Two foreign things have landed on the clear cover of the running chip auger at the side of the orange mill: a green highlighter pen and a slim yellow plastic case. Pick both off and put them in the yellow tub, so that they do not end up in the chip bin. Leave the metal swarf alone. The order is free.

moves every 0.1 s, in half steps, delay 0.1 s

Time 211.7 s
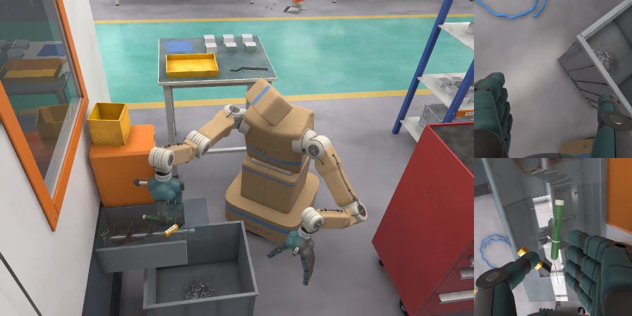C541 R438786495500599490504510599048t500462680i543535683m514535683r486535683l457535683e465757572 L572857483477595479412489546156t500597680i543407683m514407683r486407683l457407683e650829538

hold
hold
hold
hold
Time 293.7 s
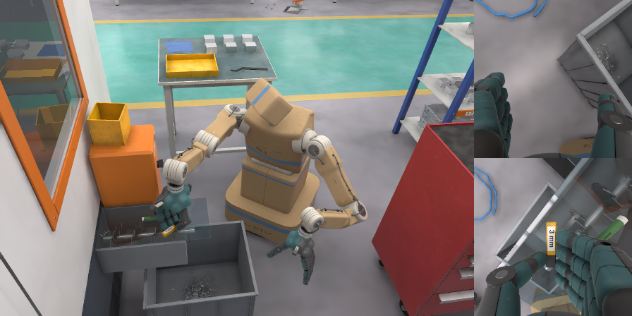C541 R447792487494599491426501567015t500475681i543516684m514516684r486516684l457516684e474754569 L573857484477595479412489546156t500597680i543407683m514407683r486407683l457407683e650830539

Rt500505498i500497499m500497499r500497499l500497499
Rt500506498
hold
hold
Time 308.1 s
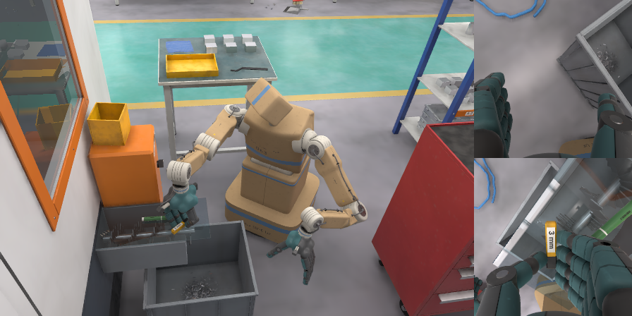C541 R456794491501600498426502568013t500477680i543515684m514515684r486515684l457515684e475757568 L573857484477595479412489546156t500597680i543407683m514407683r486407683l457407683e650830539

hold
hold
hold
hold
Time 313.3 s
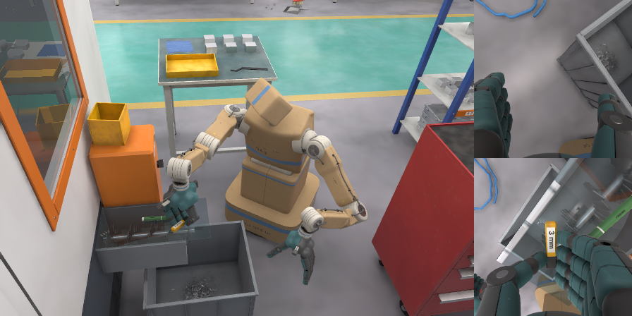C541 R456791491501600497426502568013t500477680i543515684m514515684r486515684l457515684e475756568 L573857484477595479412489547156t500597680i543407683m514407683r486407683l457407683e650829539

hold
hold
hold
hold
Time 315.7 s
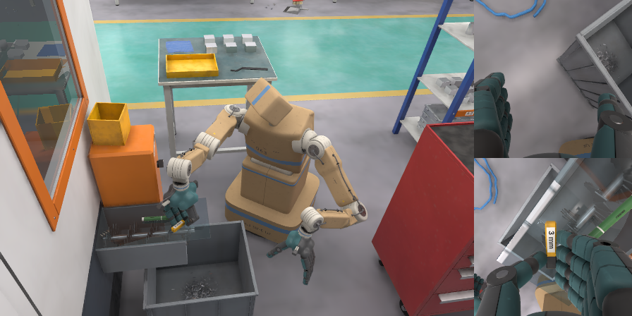C541 R456791491501600497426502568013t500476681i543515684m514515684r486515684l457515684e475756568 L573857484477595479412489547156t500597680i543407683m514407683r486407683l457407683e650829539

hold
hold
hold
hold
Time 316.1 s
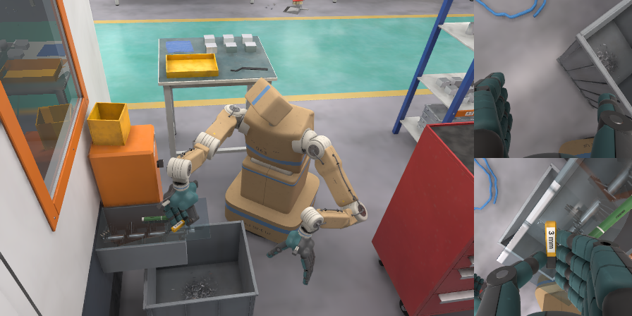C541 R456791491501600497426502568013t500476681i543515684m514515684r486515684l457515684e475756568 L573857484477595479412489547156t500597680i543407683m514407683r486407683l457407683e650829539

hold
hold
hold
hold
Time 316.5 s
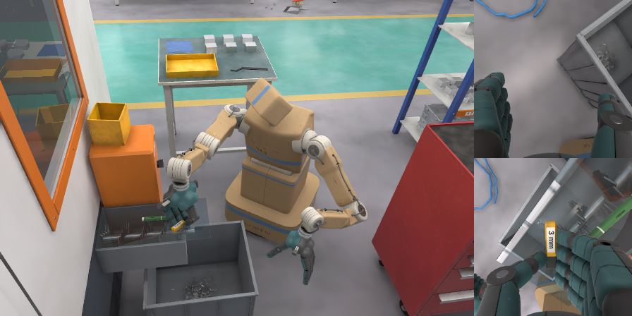C541 R456791491501600497426502568013t500476681i543515684m514515684r486515684l457515684e475756568 L573857484477595479412489547156t500597680i543407683m514407683r486407683l457407683e650829539

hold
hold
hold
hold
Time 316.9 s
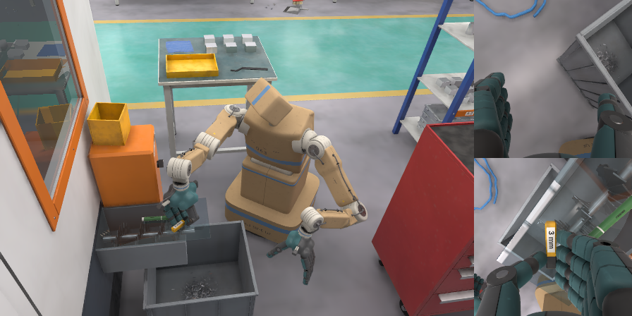C541 R456791491501600497426502568013t500476681i543515684m514515684r486515684l457515684e475756568 L573857484477595479412489547156t500597680i543407683m514407683r486407683l457407683e650829539

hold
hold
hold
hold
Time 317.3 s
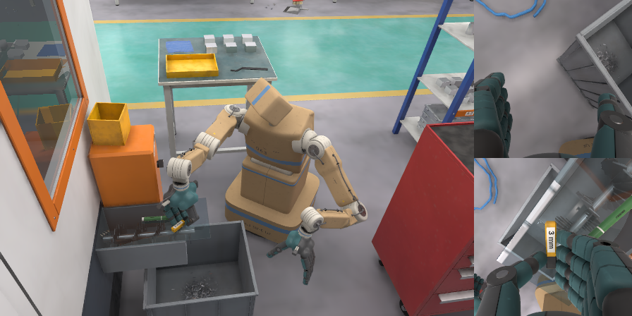C541 R456791491501600497426502568013t500476681i543515684m514515684r486515684l457515684e475756568 L573857484477595479412489547156t500597680i543407683m514407683r486407683l457407683e650829539

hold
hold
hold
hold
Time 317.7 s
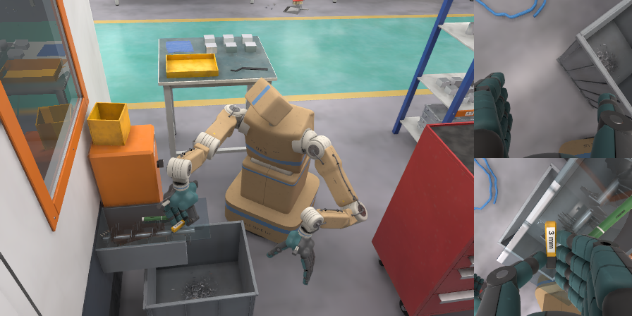C541 R456791491501600497426502568013t500476681i543515684m514515684r486515684l457515684e475756568 L573857484477595479412489547156t500597680i543407683m514407683r486407683l457407683e650829539

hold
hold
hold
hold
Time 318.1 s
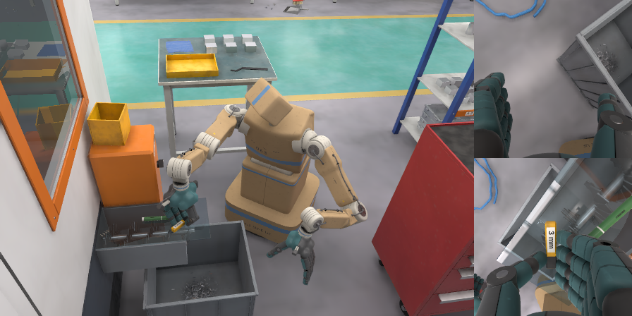C541 R456791491501600497426502568013t500476681i543515684m514515684r486515684l457515684e475756568 L573857484477595479412489547156t500597680i543407683m514407683r486407683l457407683e650829539

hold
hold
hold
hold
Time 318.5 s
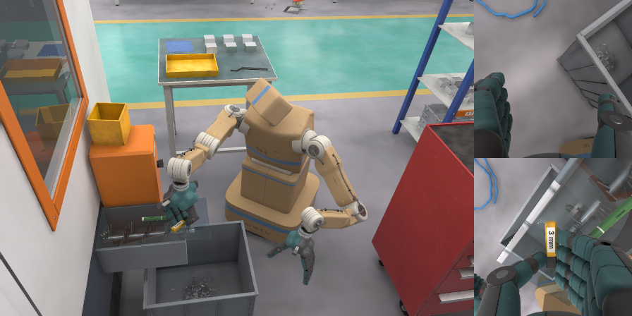C541 R456791491501600497426502568013t500476681i543515684m514515684r486515684l457515684e475756568 L573857484477595479412489547156t500597680i543407683m514407683r486407683l457407683e650829539

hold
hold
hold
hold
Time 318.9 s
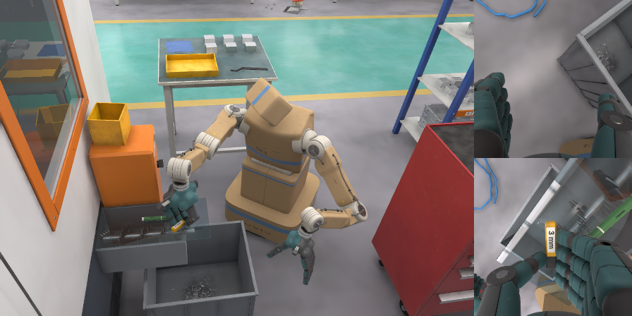C541 R456791491501600497426502568013t500476681i543515684m514515684r486515684l457515684e475756568 L573857484477595479412489547156t500597680i543407683m514407683r486407683l457407683e650829539

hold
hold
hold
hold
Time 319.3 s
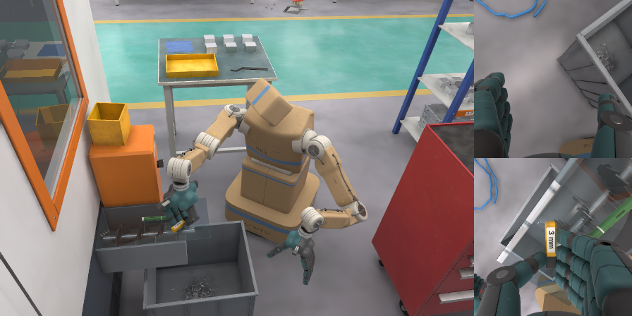C541 R456791491501600497426502568013t500476681i543515684m514515684r486515684l457515684e475756568 L573857484477595479412489547156t500597680i543407683m514407683r486407683l457407683e650829539

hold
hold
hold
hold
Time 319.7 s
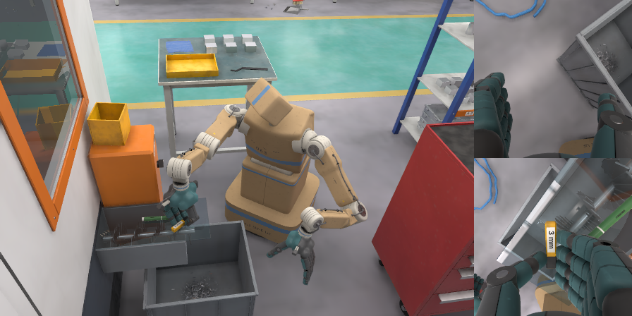C541 R456791491501600497426502568013t500476681i543515684m514515684r486515684l457515684e475756568 L573857484477595479412489547156t500597680i543407683m514407683r486407683l457407683e650829539

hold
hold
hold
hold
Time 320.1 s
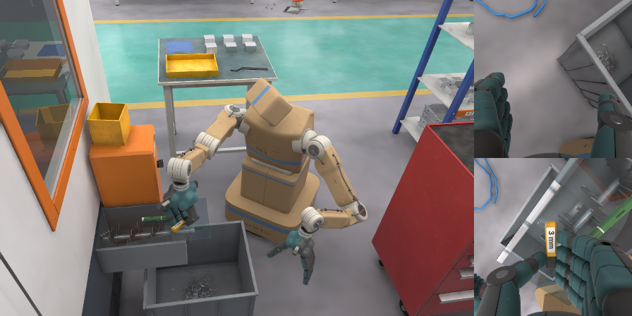C541 R456791491501600497426502568013t500476681i543515684m514515684r486515684l457515684e475756568 L573857484477595479412489547156t500597680i543407683m514407683r486407683l457407683e650829539

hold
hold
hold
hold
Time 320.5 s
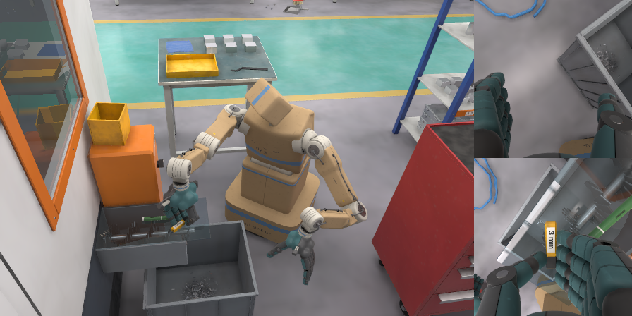C541 R456791491501600497426502568013t500476681i543515684m514515684r486515684l457515684e475756568 L573857484477595479412489547156t500597680i543407683m514407683r486407683l457407683e650829539

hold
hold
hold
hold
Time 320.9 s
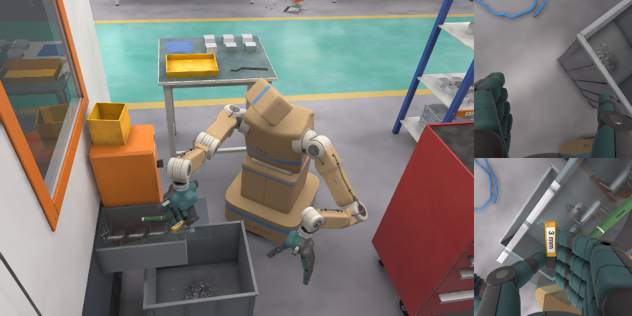C541 R456791491501600497426502568013t500476681i543515684m514515684r486515684l457515684e475756568 L573857484477595479412489547156t500597680i543407683m514407683r486407683l457407683e650829539

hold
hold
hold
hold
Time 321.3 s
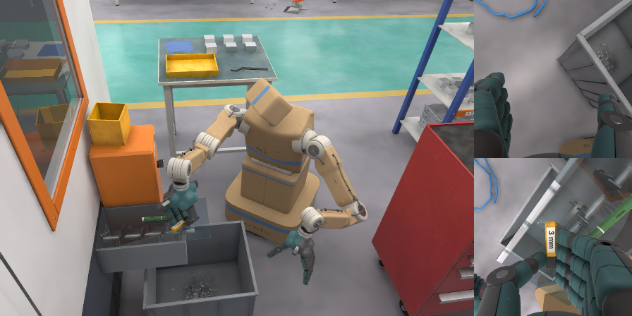C541 R456791491501600497426502568013t500476681i543515684m514515684r486515684l457515684e475756568 L573857484477595479412489547156t500597680i543407683m514407683r486407683l457407683e650829539

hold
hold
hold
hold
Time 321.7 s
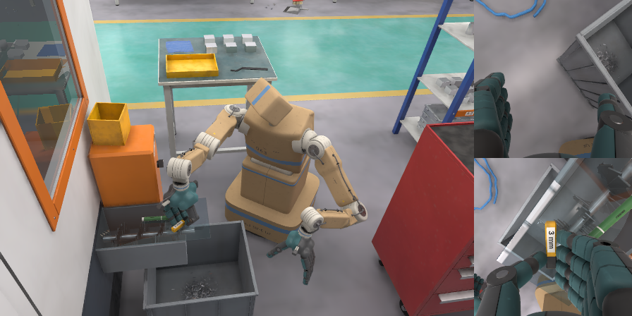C541 R456791491501600497426502568013t500476681i543515684m514515684r486515684l457515684e475756568 L573857484477595479412489547156t500597680i543407683m514407683r486407683l457407683e650829539

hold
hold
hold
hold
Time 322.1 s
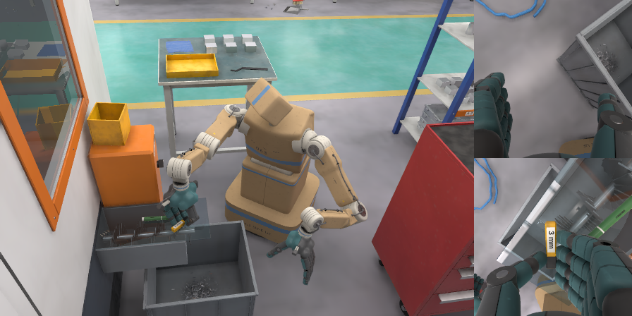C541 R456791491501600497426502568013t500476681i543515684m514515684r486515684l457515684e475756568 L573857484477595479412489547156t500597680i543407683m514407683r486407683l457407683e650829539

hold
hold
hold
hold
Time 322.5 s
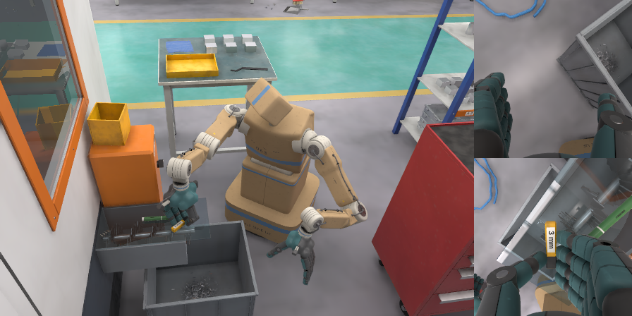C541 R456791491501600497426502568013t500476681i543515684m514515684r486515684l457515684e475756568 L573857484477595479412489547156t500597680i543407683m514407683r486407683l457407683e650829539

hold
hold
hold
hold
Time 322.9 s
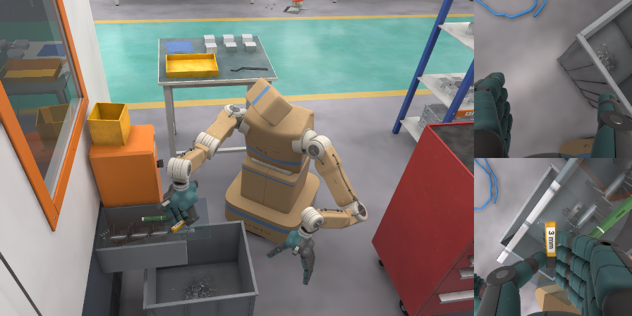C541 R456791491501600497426502568013t500476681i543515684m514515684r486515684l457515684e475756568 L573857484477595479412489547156t500597680i543407683m514407683r486407683l457407683e650829539

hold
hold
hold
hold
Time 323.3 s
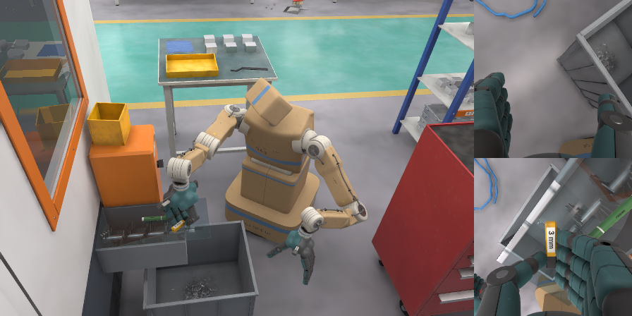C541 R456791491501600497426502568013t500476681i543515684m514515684r486515684l457515684e475756568 L573857484477595479412489547156t500597680i543407683m514407683r486407683l457407683e650829539

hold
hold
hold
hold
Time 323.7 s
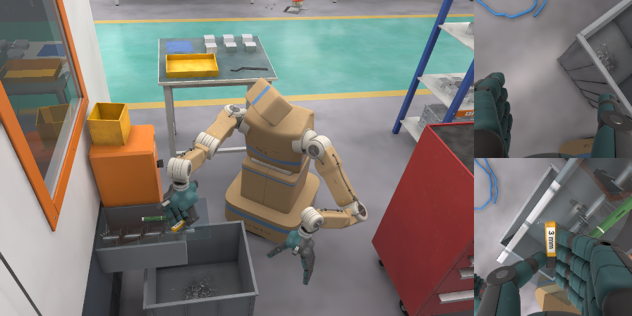C541 R456791491501600497426502568013t500476681i543515684m514515684r486515684l457515684e475756568 L573857484477595479412489547156t500597680i543407683m514407683r486407683l457407683e650829539

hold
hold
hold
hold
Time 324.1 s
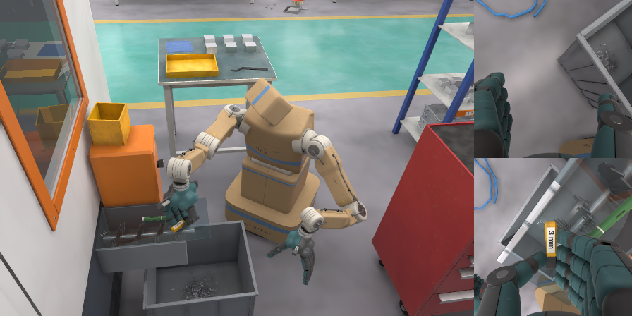C541 R456791491501600497426502568013t500476681i543515684m514515684r486515684l457515684e475756568 L573857484477595479412489547156t500597680i543407683m514407683r486407683l457407683e650829539

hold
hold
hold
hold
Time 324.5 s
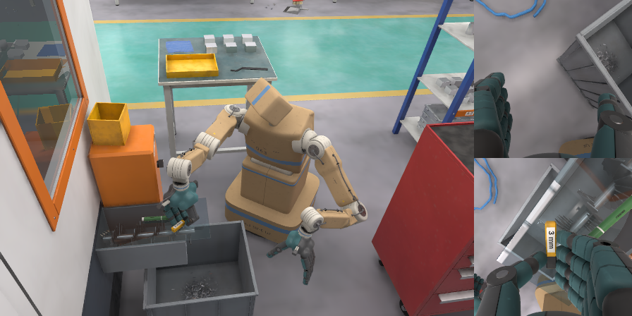C541 R456791491501600497426502568013t500476681i543515684m514515684r486515684l457515684e475756568 L573857484477595479412489547156t500597680i543407683m514407683r486407683l457407683e650829539

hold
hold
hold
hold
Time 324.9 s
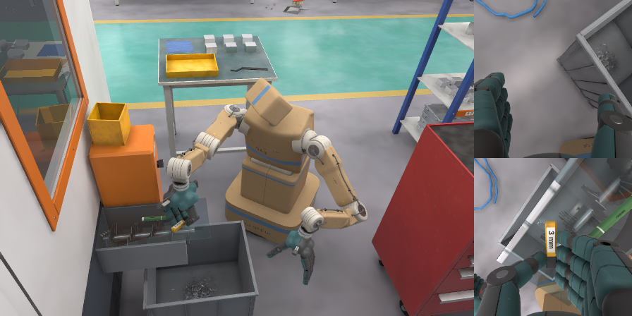C541 R456791491501600497426502568013t500476681i543515684m514515684r486515684l457515684e475756568 L573857484477595479412489547156t500597680i543407683m514407683r486407683l457407683e650829539

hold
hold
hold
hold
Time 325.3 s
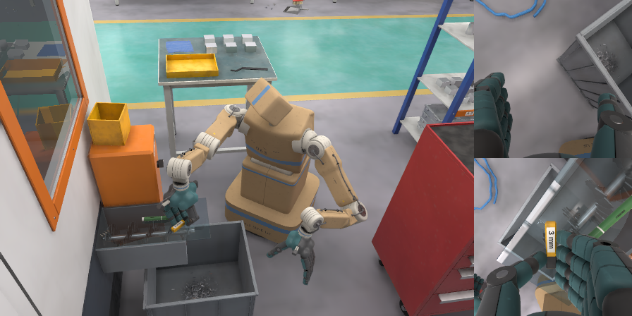C541 R456791491501600497426502568013t500476681i543515684m514515684r486515684l457515684e475756568 L573857484477595479412489547156t500597680i543407683m514407683r486407683l457407683e650829539

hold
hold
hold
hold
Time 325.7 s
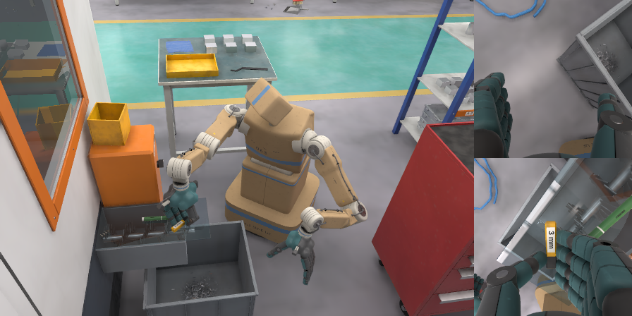C541 R456791491501600497426502568013t500476681i543515684m514515684r486515684l457515684e475756568 L573857484477595479412489547156t500597680i543407683m514407683r486407683l457407683e650829539

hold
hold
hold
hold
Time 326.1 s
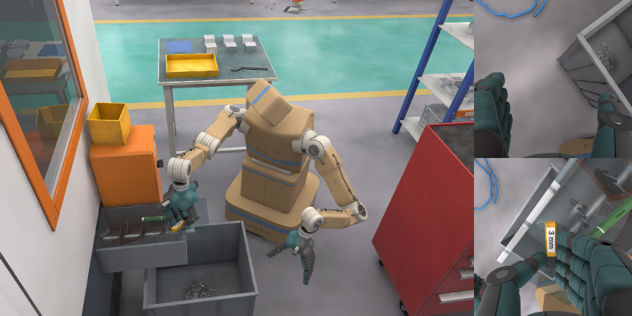C541 R456791491501600497426502568013t500476681i543515684m514515684r486515684l457515684e475756568 L573857484477595479412489547156t500597680i543407683m514407683r486407683l457407683e650829539

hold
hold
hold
R496492509498498504500
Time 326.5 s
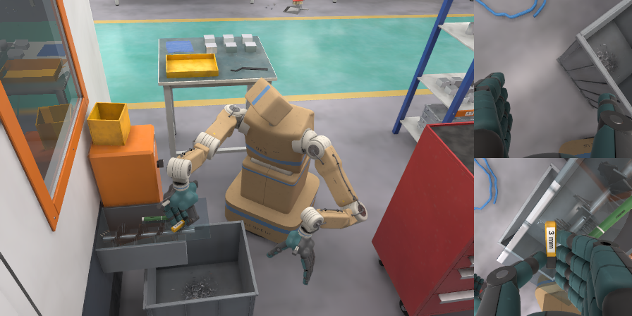C541 R456791491501600497426502568013t500476681i543515684m514515684r486515684l457515684e475756568 L573857484477595479412489547156t500597680i543407683m514407683r486407683l457407683e650829539

R491484505495496507500
R485474495488492512500
R475468491483488519500
R469458486481486524500
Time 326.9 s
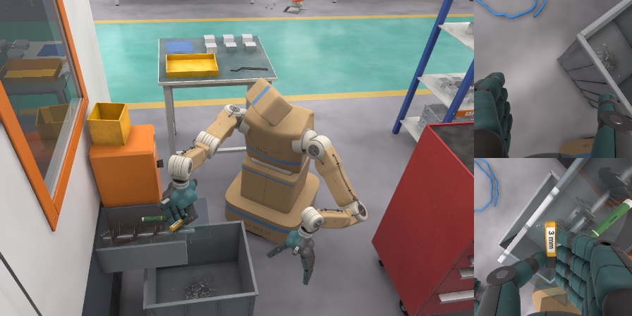C541 R453787490494600492423500564013t500476681i543515684m514515684r486515684l457515684e474758568 L573857484477595479412489547156t500597680i543407683m514407683r486407683l457407683e650829539

R463450484483484528500
R464442482485482528500
R463440484487482529500
R462442488488484532500
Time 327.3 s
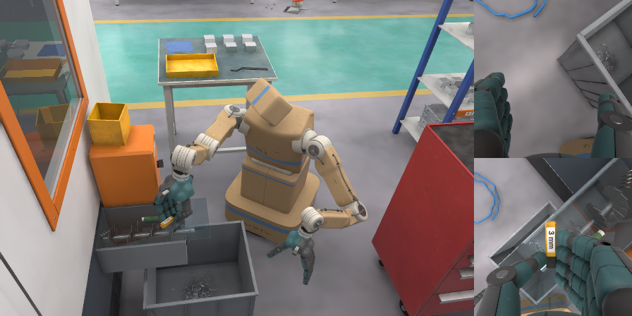C541 R446777485478595480417493555013t500476681i543515684m514515684r486515684l457515684e474757568 L573857484477595479412489547156t500597680i543407683m514407683r486407683l457407683e650829539

R463442490490484533500
R463440490492484534500
R464436493496484533500
R466434498498484534500
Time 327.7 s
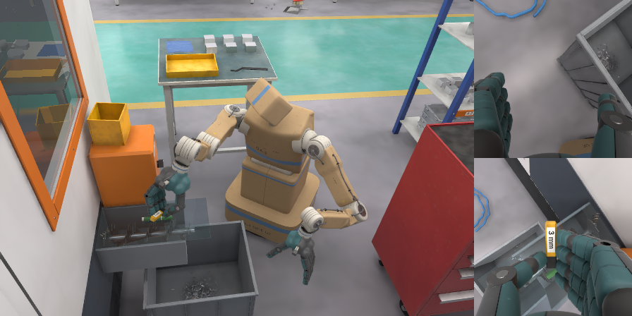C541 R436762481457585469414473544013t500476681i543515684m514515684r486515684l457515684e476754568 L573857484477595479412489546156t500597680i543407683m514407683r486407683l457407683e650829539

R468434503501484533500
R467436505504486535500
R469434510507486534500
R474436515511488533500
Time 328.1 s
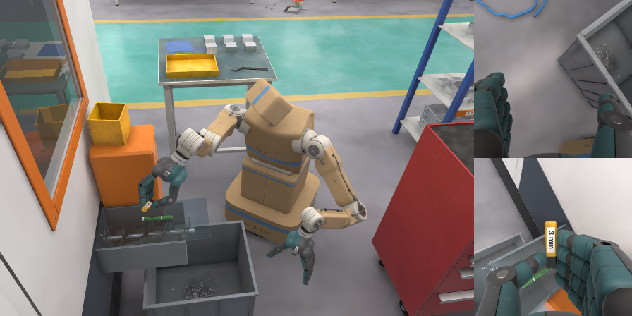C541 R428748481441572465420450533013t500476681i543515684m514515684r486515684l457515684e477750569 L573857484477595479412489547156t500597680i543407683m514407683r486407683l457407683e650829539

R472434518514490532500
R476436524515490531500
R478436530518490530500
R479440532522492529500
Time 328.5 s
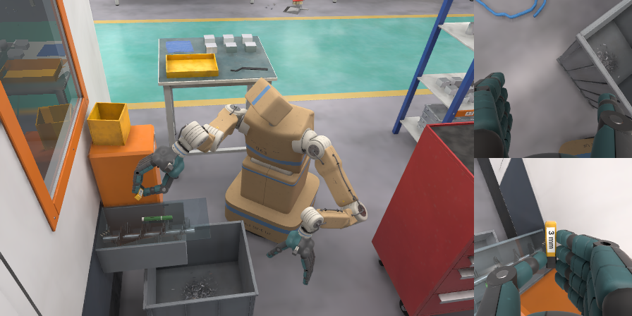C541 R423735484429562467430432521013t500476681i543515684m514515684r486515684l457515684e479746570 L573857484477595479412489547156t500597680i543407683m514407683r486407683l457407683e650829539

R484440537523494528500
R487442540526496525500
R487444545527498523500
R490444548527498523500
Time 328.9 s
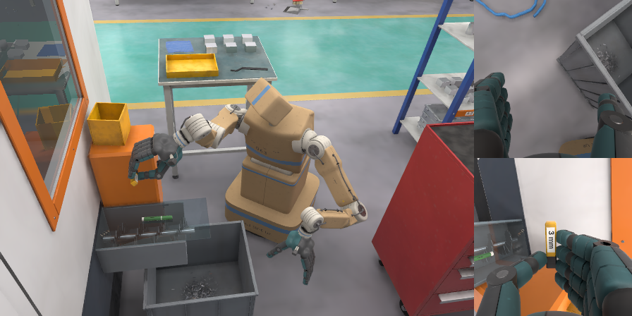C541 R418721491418551475447415500013t500476681i543515684m514515684r486515684l457515684e482739572 L573857484477595479412489546156t500597680i543407683m514407683r486407683l457407683e650829539

R492450549530500522500
R493454550531502518500
R497454551531502518500
R497456556532502516500
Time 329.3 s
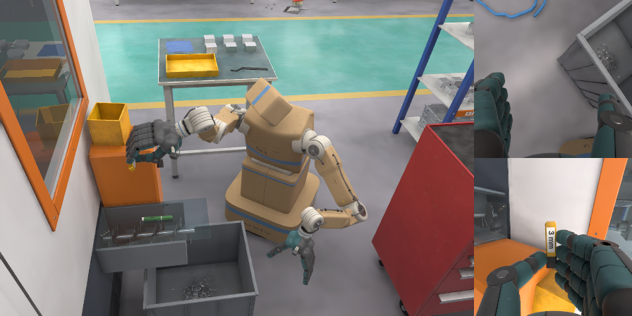C541 R416709501411543485460410480013t500476681i543515684m514515684r486515684l457515684e483735573 L573857484477595479412489546156t500597680i543407683m514407683r486407683l457407683e650829539

R498462554533504515500
R497462556533504515500
R502464555534504513500
R502468555534506513500
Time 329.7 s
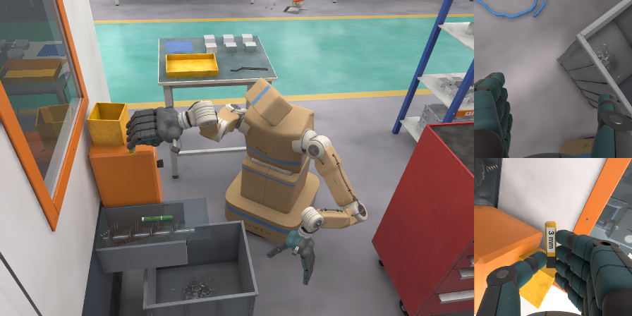C541 R416700512406534497470415457013t500476681i543515684m514515684r486515684l457515684e483736573 L573857484477595479412489547156t500597680i543407683m514407683r486407683l457407683e650830539

R502470555534506513500
R502474555535506511500
R502476555535508511500
R502478555535508511500
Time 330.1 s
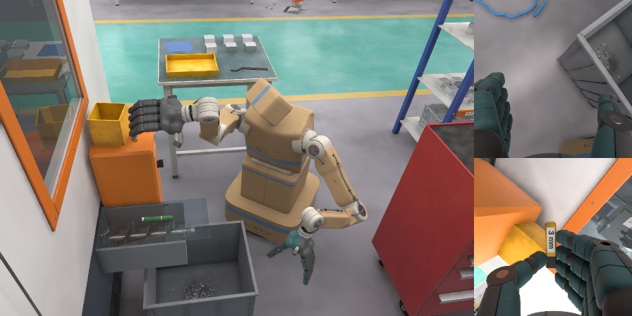C541 R417694524404525508475426437013t500476681i543515684m514515684r486515684l457515684e482741571 L573857484477595479412489547156t500597680i543407683m514407683r486407683l457407683e650830539

R503482554535508511500
R502488549532508512500
R501492542528506510500
R501496533523506508500
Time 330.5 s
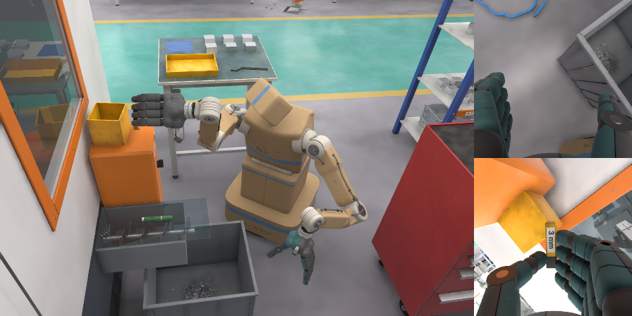C541 R417691533403515517477441423013t500476681i543515684m514515684r486515684l457515684e480748569 L573857484477595479412489547156t500597680i543407683m514407683r486407683l457407683e650830539

R499498526518506508500
R498500519513504506500
R498500514507502503500
hold
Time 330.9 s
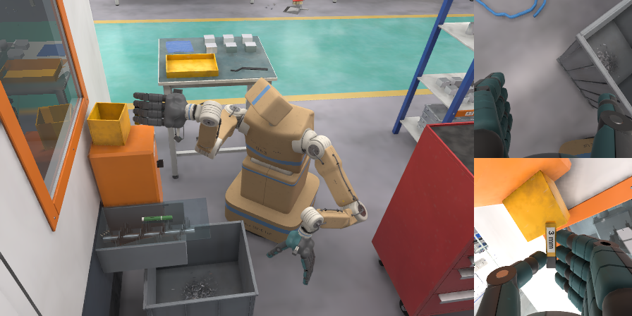C541 R417690539403507522478452415013t500476681i543515684m514515684r486515684l457515684e477756567 L573857484477595479412489547156t500597680i543407683m514407683r486407683l457407683e650830539

hold
hold
R500496504 L501494503
R501486507e504494502 L501486503e486504502
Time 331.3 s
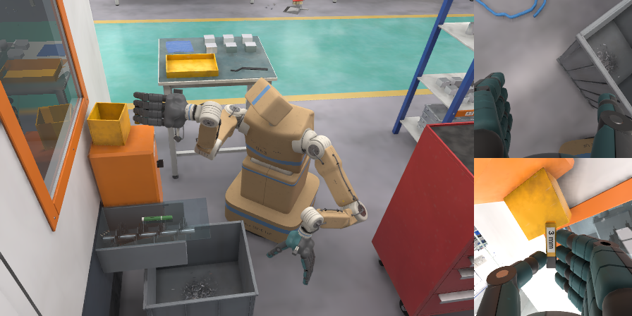C541 R418690539403506522478452415013t500476681i543515684m514515684r486515684l457515684e477756567 L573857484477595479412489546156t500597680i543407683m514407683r486407683l457407683e650829539

R502474510e504480506 L500472500e483494504
R502460510e506464511 L500460500497500501500e479486508
R501454507e509454515 L501452503e478478510
R501446507e510444517 L501444503e477472507
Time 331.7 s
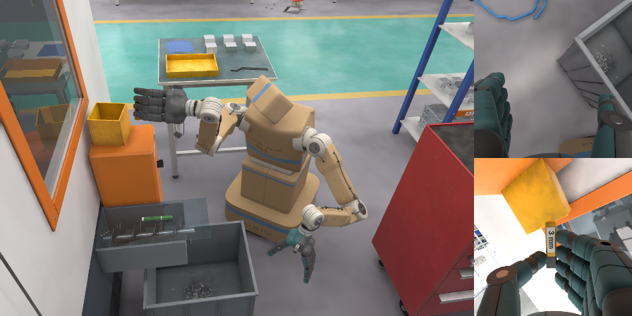C541 R418684541403506522478452415013t500476681i543515684m514515684r486515684l457515684e478747570 L572851484476595478412489547156t500597680i543407683m514407683r486407683l457407683e649824540

R500446504500500500500e510442517 L501444503e475470507
R499454502e511448516 L500452500e474474508
R499460502e509454515 L500456500e475476511
R498460504e509454515 L499458502e475476511
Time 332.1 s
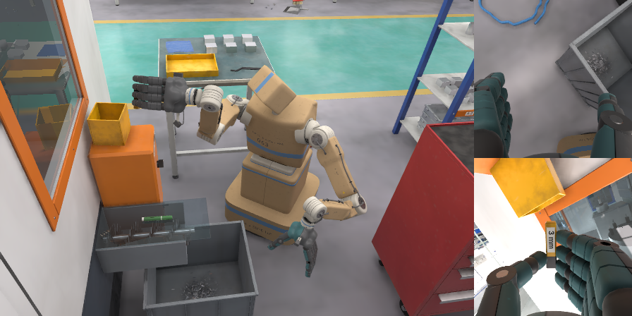C541 R418673541403506523477452415013t500476681i543515684m514515684r486515684l457515684e480735574 L573840484476595478412489547156t500597680i543407683m514407683r486407683l457407683e646816541

R499456506e509450515 L501454503e478472510
R500456504e509450515 L501454503e478472510
R499458502e511448516 L499456502e478472510
R497462503e510452513 L499460502e477474512
